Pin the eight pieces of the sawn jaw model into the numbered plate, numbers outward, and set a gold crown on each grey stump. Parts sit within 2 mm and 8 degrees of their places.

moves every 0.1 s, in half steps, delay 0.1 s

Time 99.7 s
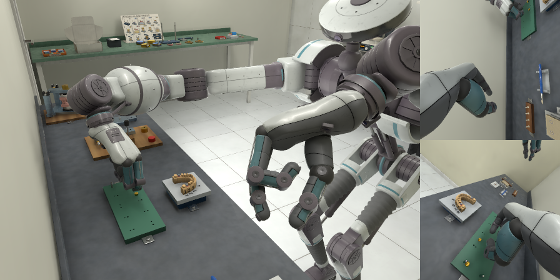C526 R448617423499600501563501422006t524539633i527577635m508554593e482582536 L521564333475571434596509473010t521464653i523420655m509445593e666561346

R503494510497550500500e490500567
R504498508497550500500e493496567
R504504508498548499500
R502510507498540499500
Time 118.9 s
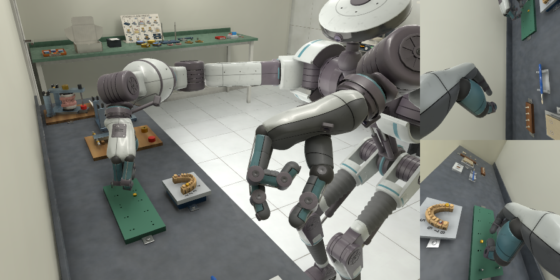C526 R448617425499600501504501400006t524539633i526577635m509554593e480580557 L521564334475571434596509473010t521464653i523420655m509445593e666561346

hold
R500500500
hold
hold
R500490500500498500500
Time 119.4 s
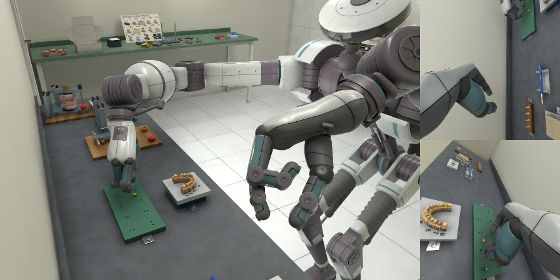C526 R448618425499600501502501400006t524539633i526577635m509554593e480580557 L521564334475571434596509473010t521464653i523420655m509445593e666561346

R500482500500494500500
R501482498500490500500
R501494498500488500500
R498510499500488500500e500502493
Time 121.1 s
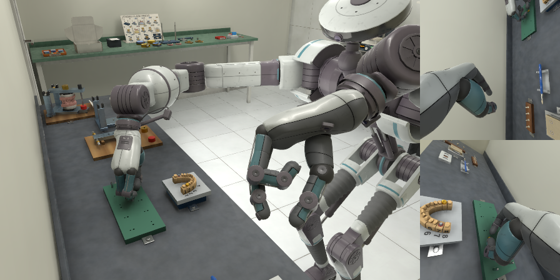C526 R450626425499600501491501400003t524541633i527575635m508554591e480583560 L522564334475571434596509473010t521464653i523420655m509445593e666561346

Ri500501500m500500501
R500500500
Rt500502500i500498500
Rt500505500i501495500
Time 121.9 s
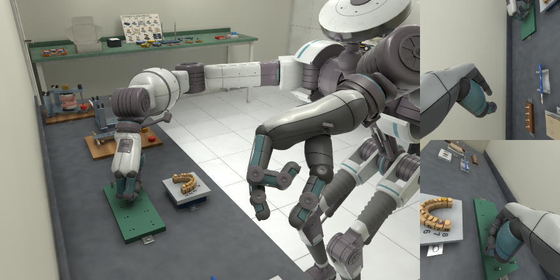C526 R450627425499600501491501400000t524546634i528570636m508554593e480583560 L521564334475571434596509473010t521464653i523420655m509445593e666561346

Rt500502498i500499498m500500498
Ri500498498m500499496
Rt500503498i500497499
Rm500500496
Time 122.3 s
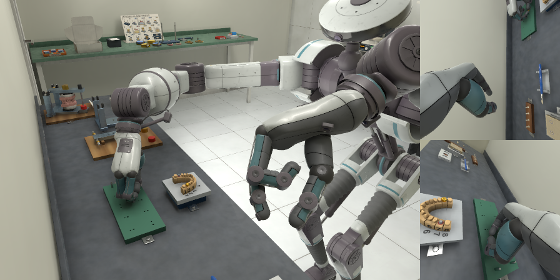C526 R450627425499600501491501400000t524546633i527570635m508554590e480583560 L521564334475571434596509473010t521464653i523420655m509445593e666561346

Rm500500496
Rt500502499i500498499m500500496
Rm500501497
hold
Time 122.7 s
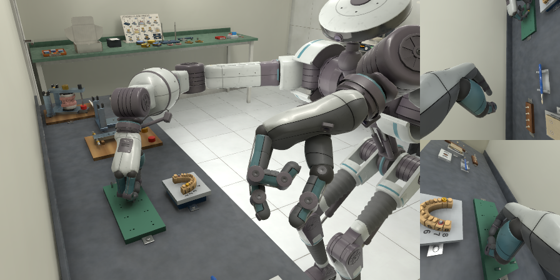C526 R450627425499600501491501400000t524546633i527570635m508554585e480583560 L521564334475571434596509473010t521464653i523420655m509445593e666561346

Rm500501500
R500500500
hold
R500498500
hold
R500496500
R500494500e500490503
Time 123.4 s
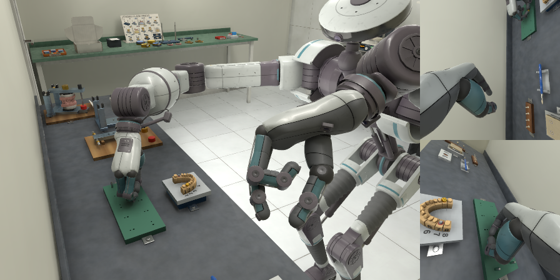C526 R450626425499600501491501400000t524546633i527570635m508555585e480583560 L521564334475571434596509473010t521464653i523420655m509445593e666561346

R500492500
R500486500
R500480500
R506468502
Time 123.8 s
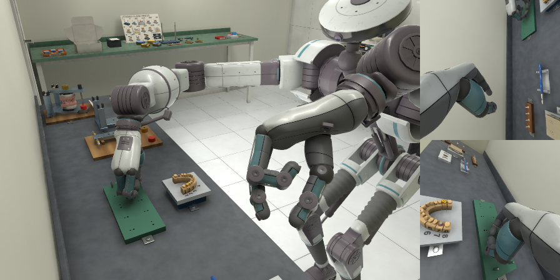C526 R450624425499600501491501400000t524546633i527570635m508555585e480581560 L522564334475571434596509473010t521464653i523420655m509445593e667561346

R518462506500502500500
R536460512
R555462516500504500500e500476530
R572468521e501476536
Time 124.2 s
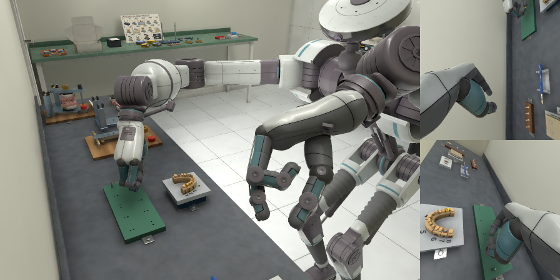C526 R453618426499600501490500400000t524546633i527570635m508555585e480578562 L521564334475571434596509473010t521464653i523420655m509445593e667561346

R579474524e503480540
R579480524500502500500
R577490524501504498500
R565502520
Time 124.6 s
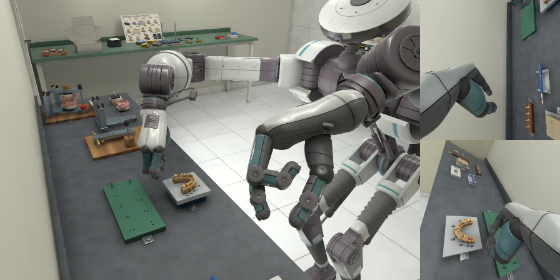C526 R470612432498600500488500401000t524546633i527570635m508555585e481574571 L522564334475571434596509473010t521464653i523420655m509445593e666561346

R546510515500502497500t501503499i501497498m500500499
R527514507m500500498
hold
Rt500502499i500498499
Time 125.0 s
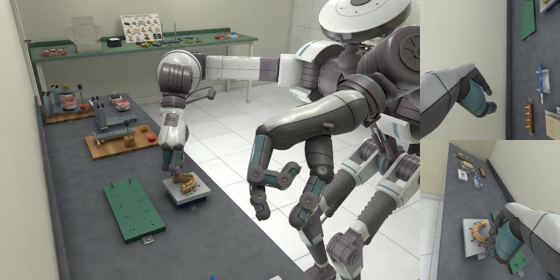C526 R478613434499600500486500401000t524545633i528569635m508555584e481575574 L522564334475571434596509473010t521464653i523420655m509445593e666561346

Rm500500501
hold
Rm500500502
R500502500
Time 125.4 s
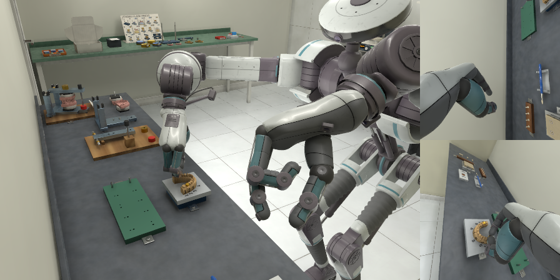C526 R479614434499600500487500401000t524546633i527569635m508555584e481575574 L521564334475571434596509473010t521464653i523420655m509445593e666561346

R497506500
R497508500
R498508499e500496500
R500508500
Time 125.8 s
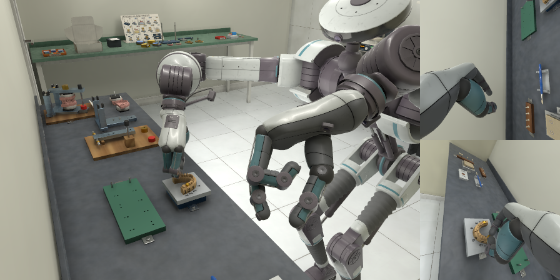C526 R478615434499600500487500401000t524546633i527569635m508555585e481576574 L521564334475571434596509473010t521464653i523420655m509445593e666561346

R500508500t500501500i500499500
R500508500
R500508500t500499500i500501500
hold
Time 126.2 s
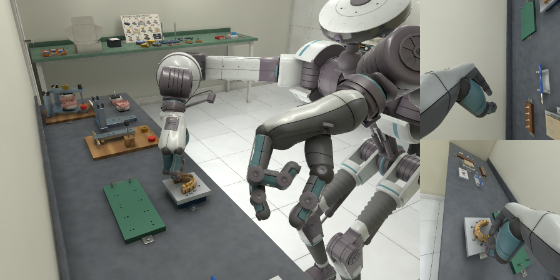C526 R478616434499600500487500401000t524546633i527569635m508555585e481575574 L522564334475571434596509473010t521464653i523420655m509445593e666561346

Rt500498501
Rt500497501i500502500
R500500500t500495501i499504500
R500490500t500491501i499506500m500500502
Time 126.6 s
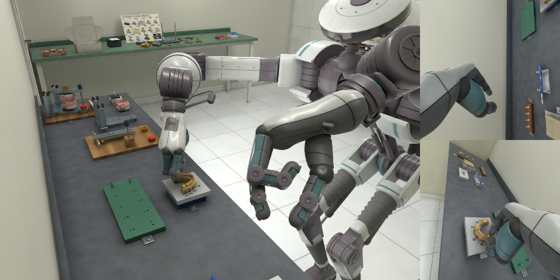C526 R478616434499600500487500401000t524546632i527571635m508555585e481575574 L522564334475571434596509473010t521464653i523420655m509445593e666561346

R502478501t500494501i499502500m500500503
R501466508501500506500t500495501i499503500
R501456518500498513500t500495500i499506500m500500503
R498442533499498522500t500493500i499509500m500500503
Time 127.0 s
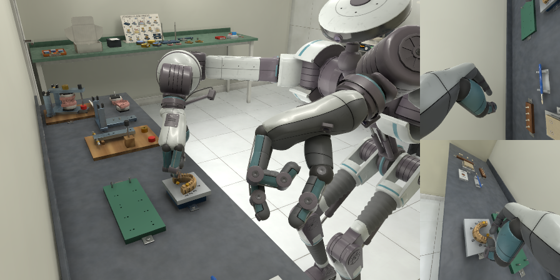C526 R478613435498600501487500401006t524539633i527575635m508555588e481574574 L521564334475571434596509473010t521464653i523420655m509445593e666561346

R494430545497498528500t500491500i498511500m500500503e511456543
R491420556496496532500t500493501i499508500m500500503e515450554
R492418558498496533500
R493428557499496534500
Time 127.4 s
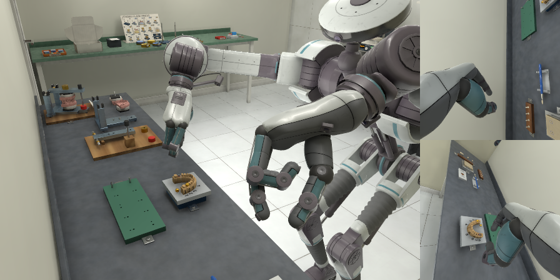C526 R476597444477597498490496401022t524529633i525587635m508555592e484564586 L521564334475571434596509473010t521464653i523420655m509445593e666561346

R492442551499498532500
R493464540499498524500
R494484528501498516500
R498498513501498508500
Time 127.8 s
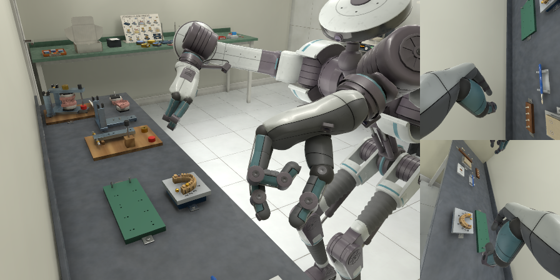C526 R474587453460592496492493401023t524528634i525588635m508555592e486561593 L522564334475571434596509473010t521464653i523420655m509445593e666561346

R499500504500500503500
hold
R500500500
hold
Rt505502501i500505502m500500502
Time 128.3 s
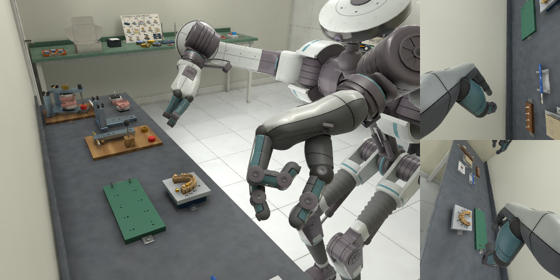C526 R474586455457590496493493401023t524528634i525588635m508555592e487562595 L521564334475571434596509473010t521464653i523420655m509445593e666561346

Rt532518503i499526509m499499519
Rt555542494i501559504m497536555
Rt555564477i505569490m497600552
Rt527573461i510558476m499624514
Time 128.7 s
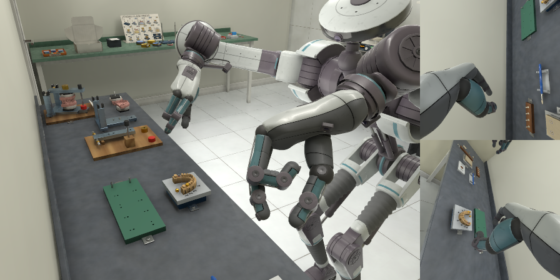C526 R474586455457590496493493401033t579566630i526646641m506592651e487561595 L521564334475571434596509473010t521464653i523420655m509445593e666561346

Rt495561462i511529482m501591481
Rt482537475i508513489m501538478
Rt486515491i503499501m500508494
Rt496494505i493473523m499476515
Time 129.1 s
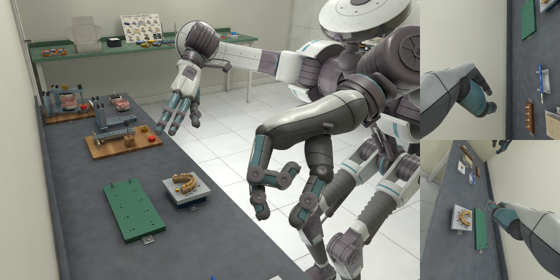C526 R474586455457590496493493401033t577625592i536676621m506682632e487561595 L521564334475571434596509473010t521464653i523420655m509445593e666561346

Rt495474515i489433537m499417520
Rt483457515i490401527m501382480
Rt467447504i496419510m503406446
Rt465454496m502458445
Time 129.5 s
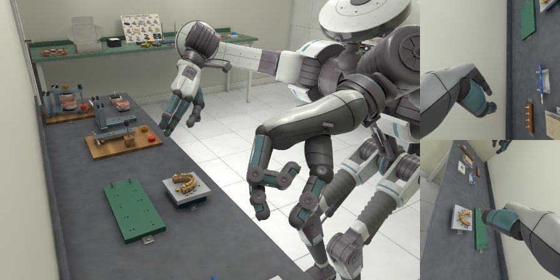C526 R474586455457590497493493401000t562595608i524590659m507575636e487561595 L521564334475571434596509473010t521464653i523420655m509445593e666561346

Rt477472495i500491498m501492473
Rt486486494i500496499m501499491
Rt489493496
R501500496498502499500t491494496i499502499
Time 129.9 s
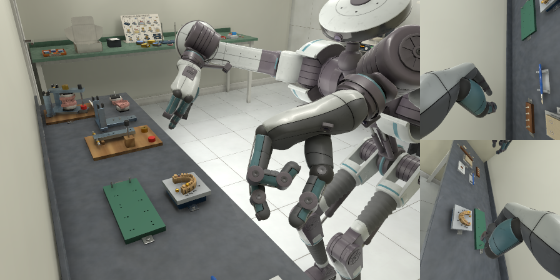C526 R474586455457590496493493401000t541558607i526561654m508555594e487561595 L521564334475571434596509473010t521464653i523420655m509445593e666561346

R501496488496508495500t496498497i500498498
R503500475491516488500t499499497i500498498
R507510460486526482500t499500498i500501500e490502470
R509526447481534479500i499502500
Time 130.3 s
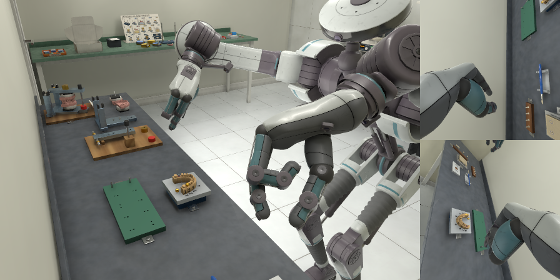C526 R474586452461592496485489402000t533552604i526559653m509555593e486562593 L522564334475571434596509473010t521464653i523420655m509445593e666561346

R510536440477540473500t499502498
R510546436476544472500
R510550436476544472500
R511552438477542473500t499502498e487536448
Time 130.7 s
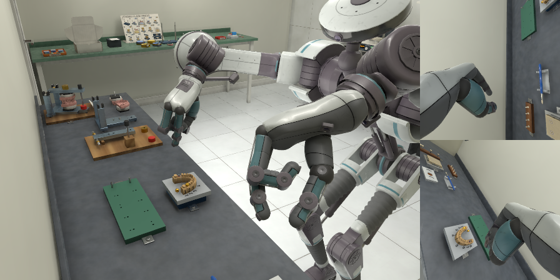C526 R477594439477597490455481413000t532552603i526559653m509555593e483566583 L521564334475571434596509473010t521464653i523420655m509445593e666561346

R510550446479538475500
R509546457483532480500
R505542469487524488500
R503530482492514494500t499503498
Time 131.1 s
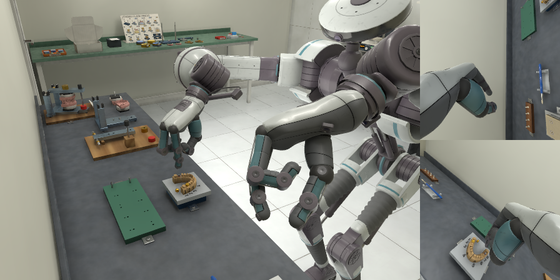C526 R480604429490598481432480430000t531552603i526559653m509555593e481573572 L521564334475571434596509473010t521464653i523420655m509445593e666561346

R503514492
hold
R500500500500500500500t499503497i500502501
hold
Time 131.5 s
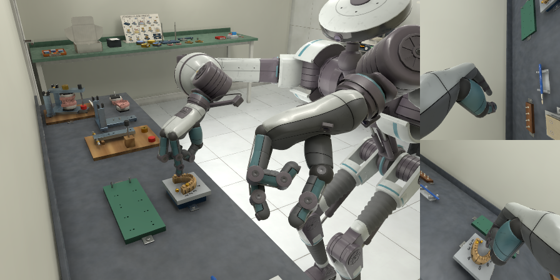C526 R480607427491597479429479433000t531552602i526559653m509555593e480577570 L521564334475571434596509473010t521464653i523420655m509445593e666561346

Ri500501500
R500504500i499500500
R502508501
R503512500
